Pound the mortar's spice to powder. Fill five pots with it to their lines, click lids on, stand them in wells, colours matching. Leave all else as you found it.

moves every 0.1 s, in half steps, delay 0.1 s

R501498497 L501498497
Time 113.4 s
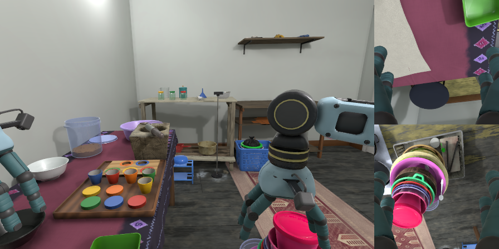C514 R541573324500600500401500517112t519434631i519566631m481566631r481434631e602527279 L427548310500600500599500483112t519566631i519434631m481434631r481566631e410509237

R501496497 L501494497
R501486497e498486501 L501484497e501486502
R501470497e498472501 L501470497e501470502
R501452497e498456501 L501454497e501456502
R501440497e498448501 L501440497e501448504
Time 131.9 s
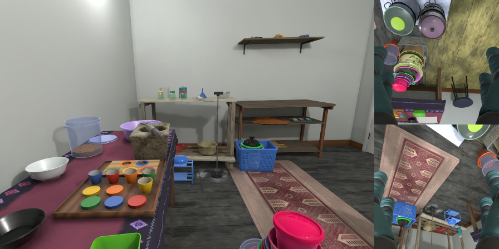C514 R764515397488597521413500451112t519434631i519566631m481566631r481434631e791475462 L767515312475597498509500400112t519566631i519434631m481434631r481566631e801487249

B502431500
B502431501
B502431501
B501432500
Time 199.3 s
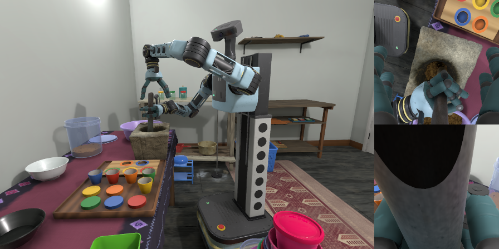C514 R438547504432504427426500568000t519512614i519483584m481480581r481511604e507560612 L459523492508598480407500464112t519566631i519434631m481434631r481566631e510478449

R541474516i500495501m500497504e503488528
R538402528i500496501e461448548
R525512532m500497503e526496534
R524606534m500496503e572524521
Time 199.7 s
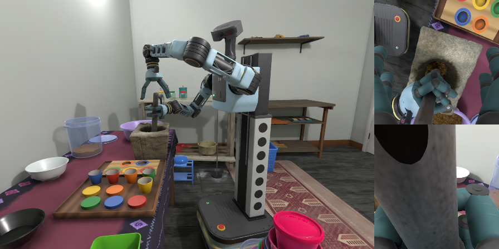C514 R443547507432504426426500568000t519512614i519483584m481480581r481511604e511560616 L459523492508598481407500464112t519566631i519434631m481434631r481566631e510478449

R512488538m500496502e501472542
R507342535e417406556
R502326525m500496502e400400549
R506388511e431430528
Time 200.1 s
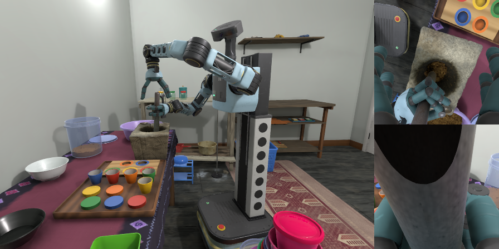C514 R444538513432503426426501568000t519512614i519483584m481479581r481510605e508554622 L459523492508598480407500464112t519566631i519434631m481434631r481566631e510478449

R509456503e470466512
R508478499e485484505
Re490490503
Re490490503
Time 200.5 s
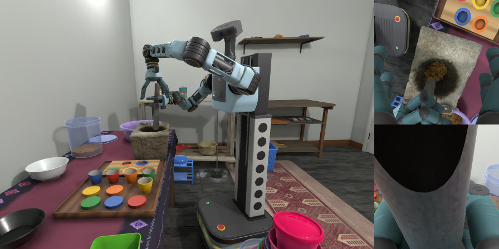C514 R445533513432504426426500568000t519512614i519483584m481479581r481510605e506551624 L460523492507598480407500464112t519566631i519434631m481434631r481566631e510478449

R502494499505500496500m500497503
hold
R504502501e493494504
R498600507e548538499
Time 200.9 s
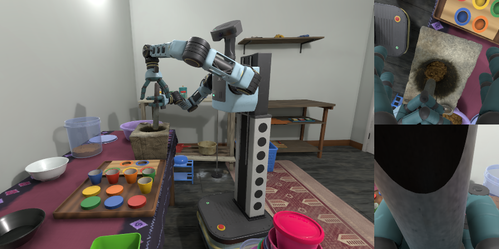C514 R444533513433504426426500568000t519512614i519483584m481479581r481510605e506551623 L459523492508598480407500464112t519566631i519434631m481434631r481566631e510478449

R491722518504500499500e620590476
R488664523m500497504e580554495
R486472521e467454529
R481404519508502493500m500498504r500509488e415414544
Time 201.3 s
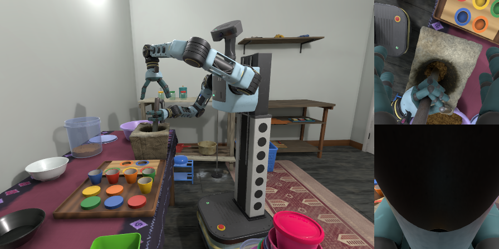C514 R442553515433502426426500567000t519512614i519483584m481479582r481509606e517560622 L460522491507598481407500464112t519566631i519434631m481434631r481566631e510478449

R465534515507500496500e481488506
R469614508507500496500e522530478
R473502494m500498505e469482495
R479372488i500495501e416434508
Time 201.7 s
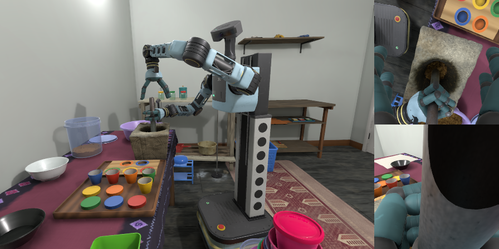C514 R436555517433504426426501568000t519512614i519483584m481479582r481509606e514558622 L460522492507598480407500464112t519566631i519434631m481434631r481566631e510478449

R479434480i500494499m500499506e451478491
R481584479e521546453
R488640476i500494500e543568444
R495474470i500495501m500499506e468492479
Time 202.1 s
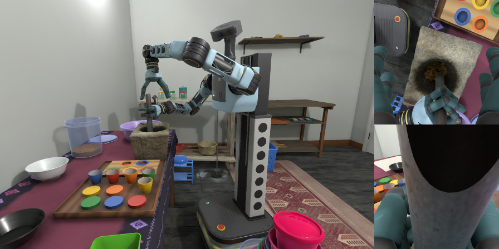C514 R431555514433504426426500568000t519512614i519483584m481480581r481510605e512560617 L460523492507598480407500464112t519566631i519434631m481434631r481566631e510478449

R505382463i500494499e423448495
R505498456m500498505r500509488e482508470
R516596459e533548452
R524494465i500495501e489508478
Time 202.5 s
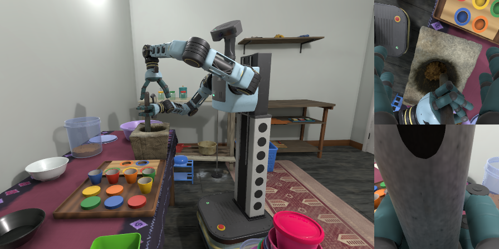C514 R431554508432504426426500568000t519512614i519483584m481480581r481510605e509561613 L460523492508598480407500464112t519566631i519434631m481434631r481566631e510478449

R535398472i500494499m500498504e451466499
R536502476m500498505r500509488e511512488
R544598481e562546478
R544494494i500495501m500497504e508504506
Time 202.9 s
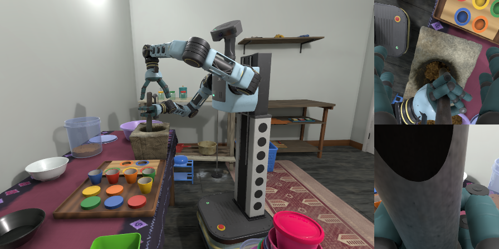C514 R436554503432505427426500568000t519512614i519483584m481480581r481511605e510563610 L459523492508598480407500464112t519566631i519434631m481434631r481566631e510478449

R548398506e461460529
R542508514498500501500m500498505e522502522
R542600520i500496501e573530512
R532492528m500497504e509486535
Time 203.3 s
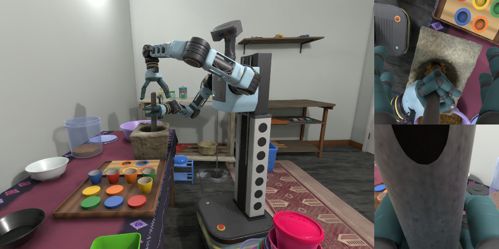C514 R442554505432503427427500568000t519512614i519483584m481480581r481511604e515564613 L460523492508598481407500464112t519566631i519434631m481434631r481566631e510478449

R527392533m500497503e454442553
R512494538m500496502e509480541
R510608539e569520518
R501518535m500495501e510480537
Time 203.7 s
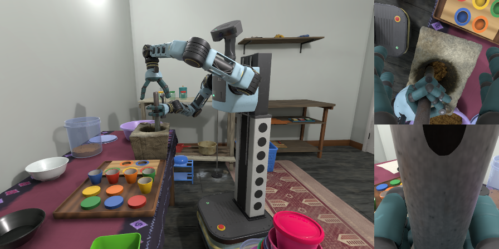C514 R444553511432502427427501568000t519512614i519483584m481480581r481511605e517562618 L459523492508598481407500464112t519566631i519434631m481434631r481566631e510478449

R494388533e433420553
R479470534m500495500r500509488e470460537
R476606531r500509488e541520497
R477564520e510502505
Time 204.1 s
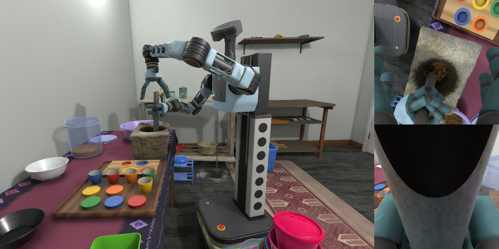C514 R441552516432502427427501568000t519512614i519483584m481479581r481510605e517559622 L459523492508598480407500464112t519566631i519434631m481434631r481566631e510478449

R476394510e421422528
R470426503m500495501r500509488e428440523
R464576499r500509488e502520474
R474594490m500496502r500509488e509530470
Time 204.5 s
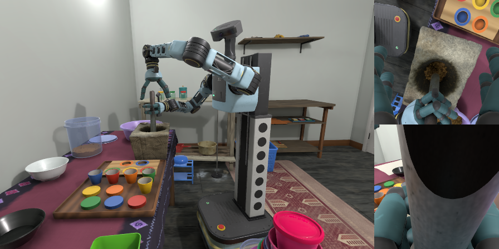C514 R435549517432502427427501568000t519512614i519483584m481479581r481509606e511556623 L459523492508598480407500464112t519566631i519434631m481434631r481566631e510478449

R481436479e437458495
R489382472506500498500i500495500m500497503e415438502
R488486470i500494499r500509488e470498478
R493648471i500494500m500497504
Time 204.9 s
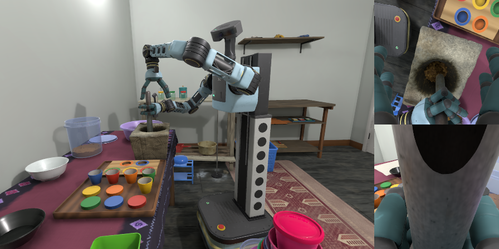C514 R431545513432503427427500568000t519512614i519483584m481479581r481509606e506554620 L459523492508598480407500464112t519566631i519434631m481434631r481566631e510478449

R500586468i500495501m500498505
R510398465i500496501e438458489
R519410462i500494499m500499506r500509488e444464495
R521562462e528538457
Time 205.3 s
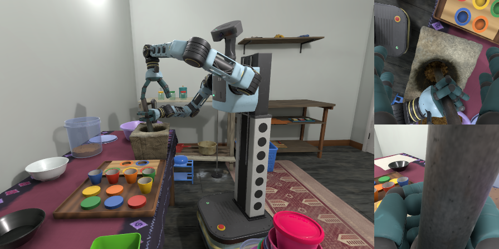C514 R431545508432502427427500568000t519512614i519483584m481479581r481510605e504557615 L459523492508598480407500464112t519566631i519434631m481434631r481566631e510478449

R534582468m500499506e536542469
R541422478i500495500e466474498
R544422488i500494499m500499506r500508488e469472514
R543568490r500508488e556538486
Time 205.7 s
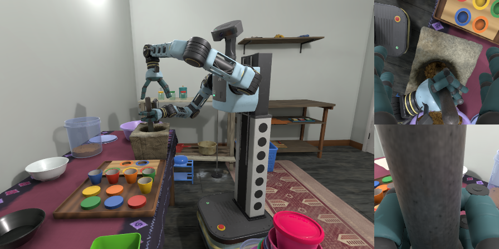C514 R436545504432503427427500568000t519512614i519483584m481480581r481510604e505559612 L459523492508598480407500464112t519566631i519434631m481434631r481566631e510478449

R547580502m500498505e557536501
R544414513i500495501e473466528
R535318516i500494500m500497504e414420540
R525338511i500495501
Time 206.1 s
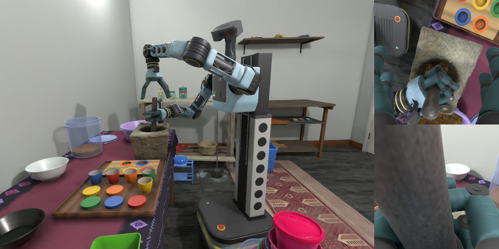C514 R441542505432502427427500568000t519512614i519483584m481480581r481511604e507559614 L460523492508598481407500464112t519566631i519434631m481434631r481566631e510478449

Rm500497503
Ri500496501m500496503
R506484500m500496502
hold
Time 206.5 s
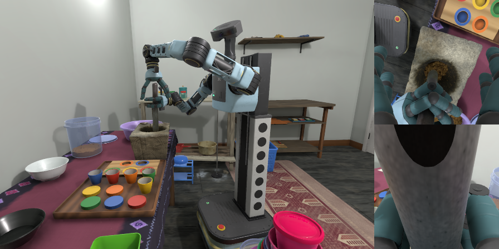C514 R443533505432503427427500568000t519512614i519483584m481480581r481510604e503555615 L460523492507598480407500464112t519566631i519434631m481434631r481566631e510478449

hold
R507632510503500497500
R515730520e637582496
R517614532m500496502e568526529
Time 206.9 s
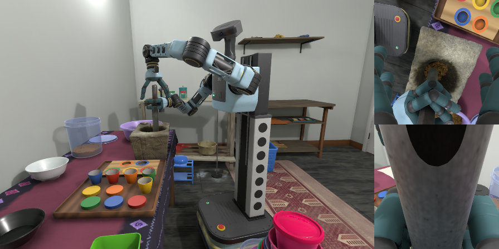C514 R443548507432502427427500568000t519512614i519483584m481480581r481510604e512562615 L460523492507598481407500464112t519566631i519434631m481434631r481566631e510478449

R519422538e463440554
R507462540e477454552
R500600538e557518513
R494578533e534504521
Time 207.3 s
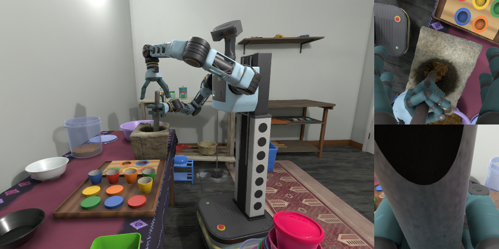C514 R444551513432503427427500568000t519512614i519483584m481479581r481510604e516560621 L459523492508598480407500464112t519566631i519434631m481434631r481566631e510478449

R487408525e438428543
R477416526m500496502r500509488e430426544
R468566523e510506499
R473606513m500497503r500509488e525526486
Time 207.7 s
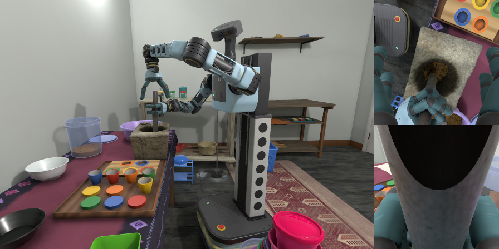C514 R439548517432502427427500568000t519512614i519483584m481479581r481509605e513556624 L459523492508598480407500464112t519566631i519434631m481434631r481566631e510478449

R475466500m500497504e456464506
R477390493i500495501r500509488e415430517
R465510484504500499500i500494499m500498504e474502479
R474606479m500498505e518548452
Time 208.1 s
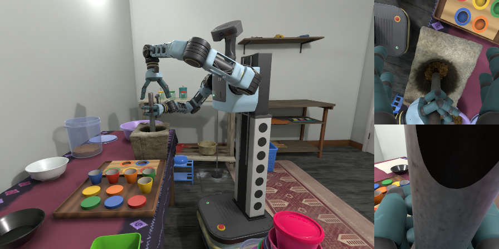C514 R434546516432502427427500568000t519512614i519483584m481479581r481509606e509554623 L459523492508598480407500464112t519566631i519434631m481434631r481566631e510478449

R484504469i500495501e471498474
R497392465m500499506e421444496
R497488459i500494499e470498472
R504602459r500509488e527550447
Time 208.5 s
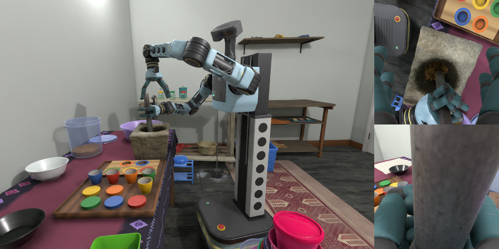C514 R431545511432502427427500568000t519512614i519483584m481480581r481510605e505555618 L459523492508598480407500464112t519566631i519434631m481434631r481566631e510478449

R515516462i500495501e491512471
R529398466i500494499m500499506e442458496
R532490469r500509488e493504485
R538598473e555552468
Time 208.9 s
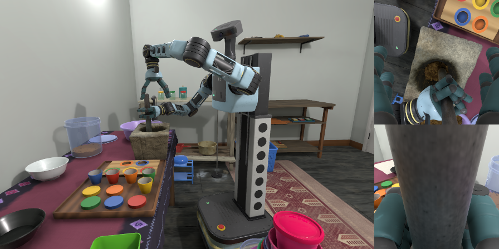C514 R433545505432502427427500568000t519512614i519483584m481480581r481510605e504557613 L459523492508598480407500464112t519566631i519434631m481434631r481566631e510478449

R541514485i500495500m500498505e513514494
R547396497m500498505e459458522
R545488504i500494499r500508488e510496518
R545598511m500498504e573538504
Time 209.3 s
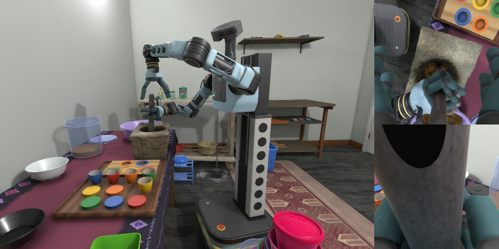C514 R439545504432502427427500568000t519512614i519483584m481480581r481511604e506559613 L459523492508598481407500464112t519566631i519434631m481434631r481566631e510478449

R538512521i500495501m500497504e519498527
R535392531m500496503e457442548
R524480534i500496501m500496502e503476541
R522606535e574524516
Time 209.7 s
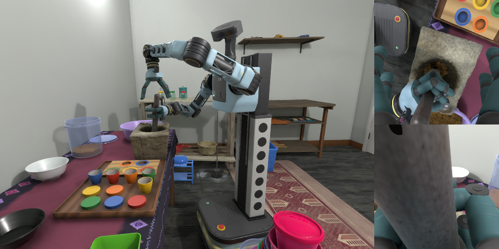C514 R444545508432502427427500568000t519512614i519483584m481480581r481511604e510559618 L459523492508598481407500464112t519566631i519434631m481434631r481566631e510478449

R510536537m500495501e524490534
R502386537e439420553
R485452538e468450544
R484598535m500495501e552524500
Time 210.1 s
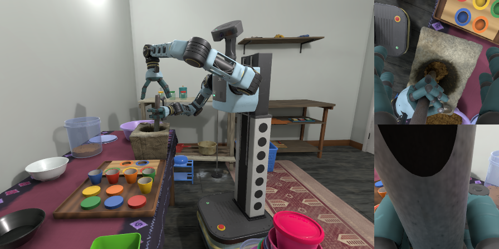C514 R444544514432502427427500568000t519512614i519483584m481479581r481510605e512555623 L459523492508598481407500464112t519566631i519434631m481434631r481566631e510478449

R481578525e535518504
R478412517e442436527
R471410514i500494499m500496502r500509488e426430532
R465562507m500497503e498510486
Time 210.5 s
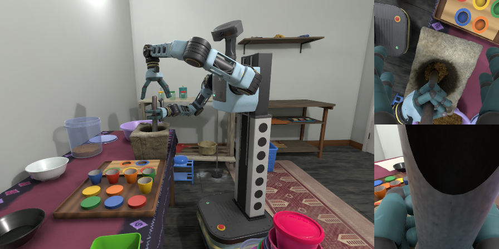C514 R439544517432501427427501568000t519512614i519483584m481479581r481509605e512554624 L459523491508598481407500464112t519566631i519434631m481434631r481566631e510478449

R470606499i500494500m500498504r500509488e515532474
R477468486i500495501m500498505e453470496
R481382481i500494499m500499506r500509488e418438505
R477500476m500500507e476504472
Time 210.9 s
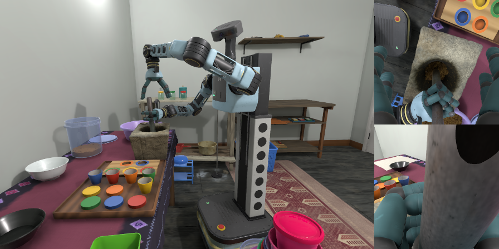C514 R433547516432502427427501568000t519512614i519483584m481479581r481509605e509555622 L460523492507598480407500464112t519566631i519434631m481434631r481566631e510478449

R484614469m500500508
R495514464i500495501m500501508
R508392460
R514486458i500494499r500509488e479504473
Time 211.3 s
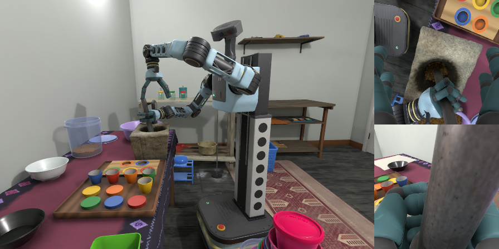C514 R430548510432502427427500568000t519512614i519483584m481480581r481510604e508558615 L459523492507598480407500464112t519566631i519434631m481434631r481566631e510478449

R521598460m500500507e533546454
R529514467i500494500m500499506r500508488e498512480
R534356476i500494499m500498505r500508488e428444504
R529322486504498499500
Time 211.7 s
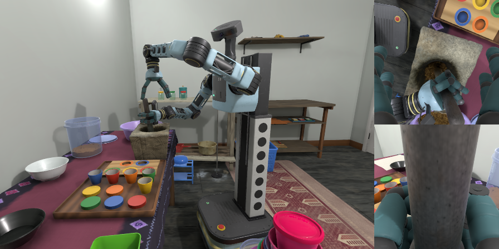C514 R433547505432503427427500568000t519512614i519483584m481480581r481511604e506560611 L460523492507598480407500464112t519566631i519434631m481434631r481566631e510478449

R523380493m500498504
R516454499i500495501m500497504
Rm500496503
Ri500496501m500496502
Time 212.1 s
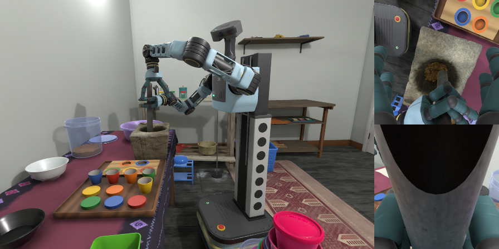C514 R436533504432503426426500568000t519512614i519483584m481480581r481511604e500554613 L460523492507598480407500464112t519566631i519434631m481434631r481566631e510478449

Rm500495501
R506518498503500497500
R513634494m500495500
R525726492m500495500e623598465
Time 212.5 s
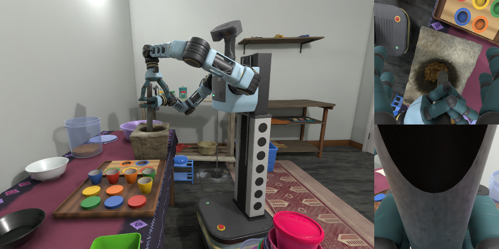C514 R436538504432502426426500568000t519512614i519483584m481480581r481510604e503557612 L460523492508598480407500464112t519566631i519434631m481434631r481566631e510478449

R537598498503500497500e561544495
R547420508m500494500e471466526
R543464518i500494499m500496503e496480535
R540598521i500495501m500497504e571528511
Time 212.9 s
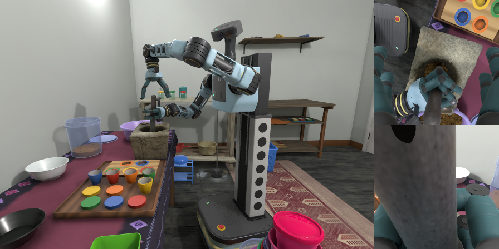C514 R441544505432501426426500568000t519512614i519483584m481479581r481510604e510561613 L459523492508598481407500464112t519566631i519434631m481434631r481566631e510478449

R531548530e535502531
R524398534i500496501e453440551
R511452541m500498505e481460550
R508596537e562516516
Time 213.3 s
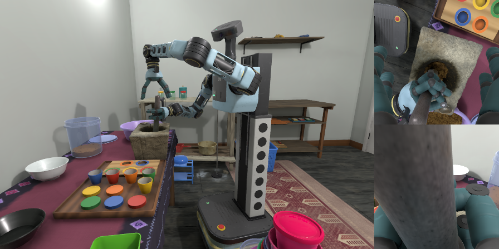C514 R444545510432502426426500568000t519512614i519483584m481479581r481510604e513560619 L459523492508598481407500464112t519566631i519434631m481434631r481566631e510478449

R501572535e536500526
R493406532e439426547
R479424532m500498505r500509488e439434547
R472576530e520508502
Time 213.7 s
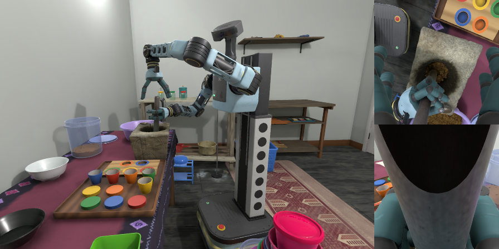C514 R442545515432501426426500568000t519512614i519483584m481479581r481510605e513557623 L460523491508598481407500464112t519566631i519434631m481434631r481566631e510478449

R475598519r500509488e523516495
R475448506e447450517
R473394500i500494499m500499506r500509488e410422527
R463526495e474498485
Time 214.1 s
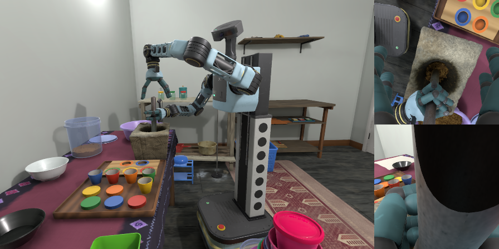C514 R437546517432501426426501568000t519512614i519483584m481479581r481510605e511555623 L460523492507598481407500464112t519566631i519434631m481434631r481566631e510478449

R471608488m500499506r500509488e513536462
R480494477i500495501e461486483
R491376471506500498500i500494499e414436500
R491444467
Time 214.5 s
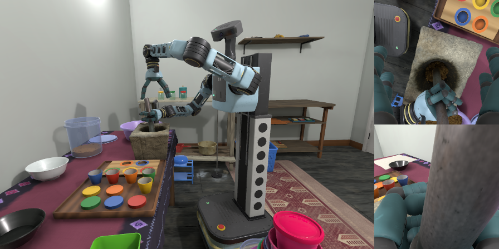C514 R431548514432502427427501568000t519512614i519483584m481480581r481510605e508555620 L460523492507598480407500464112t519566631i519434631m481434631r481566631e510478449

R496600468m500498505
R502630468i500495501
R510456467m500498504e467486481
R522388465i500494499r500508488e437454499
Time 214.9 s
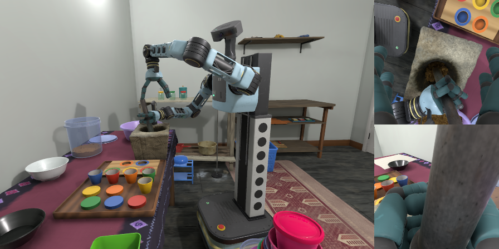C514 R431555509432504426426500568000t519512614i519483584m481480581r481510604e509560614 L460522492507598480407500464112t519566631i519434631m481434631r481566631e510478449

R524514465m500498505e508520472
R536594469e547550464
R542470480i500495501m500497504e492498494
R548398491i500494499r500508488e461464515
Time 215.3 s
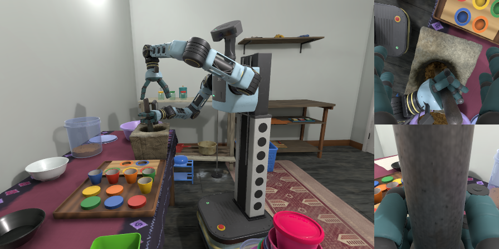C514 R435554504432504427427500568000t519512614i519483584m481480580r481511604e509562611 L460522492507598480407500464112t519566631i519434631m481434631r481566631e510478449

R543520497m500498505e532516500
R547598504e569540499
R540474514i500495501e502488525
R538400526i500496501m500497504e460450544
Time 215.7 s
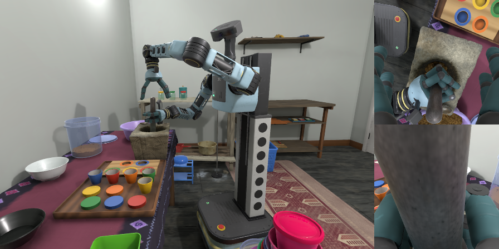C514 R442554504432504427427500568000t519512614i519483584m481480581r481511604e513564612 L460522492507598480407500464112t519566631i519434631m481434631r481566631e510478449

R526512529500500500500m500497503e525496532
R527606533503500497500m500496503e574524520
R516490537m500496502e503474541
R508394539e445426558
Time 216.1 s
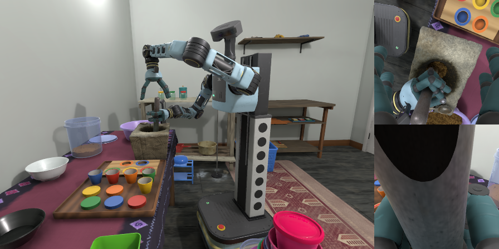C514 R445554510432503427427500568000t519512614i519483584m481480581r481510604e517563617 L460522492507598481407500464112t519566631i519434631m481434631r481566631e510478449

R491496538m500496502e497474537
R490612535e557520507
R484532528e505486522
R482380523e420412545
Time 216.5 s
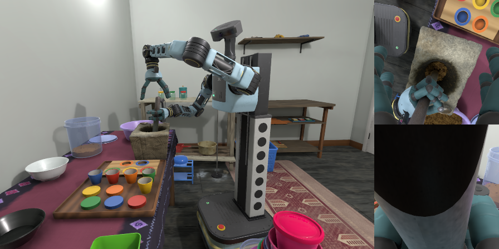C514 R443555515432503426426500568000t519512614i519483584m481479582r481509605e518560621 L460522492507598481407500464112t519566631i519434631m481434631r481566631e510478449

R466448519m500496503r500509488e446450528
R465596515m500497503e524526482
R472580503m500497504r500508488e508518485
R475414493e433446507
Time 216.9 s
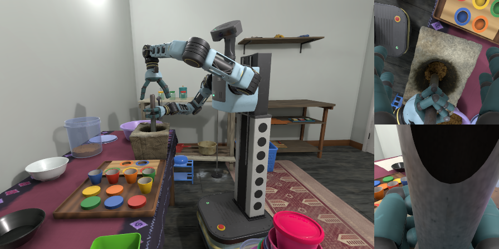C514 R437555517432502426426501568000t519512614i519483584m481479581r481509605e516559622 L460523492507598480407500464112t519566631i519434631m481434631r481566631e510478449

R477410486i500494499m500498505r500509488e428452504
R470562478m500499506e503532457
R483594472i500494500m500500507r500509488e518548450
R493438465i500495501m500500508e447476479
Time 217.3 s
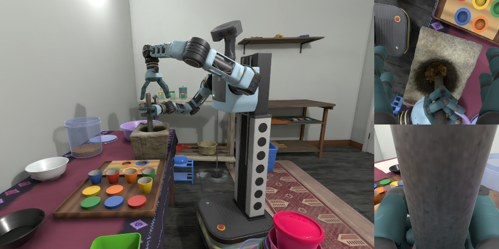C514 R431555514432503427427501568000t519512614i519483584m481479581r481509605e512560617 L460523492507598480407500464112t519566631i519434631m481434631r481566631e510478449

R505324469i500494499m500501508e399418507
R508332480504498501500
R514416491
Ri500495501m500500507r500508488
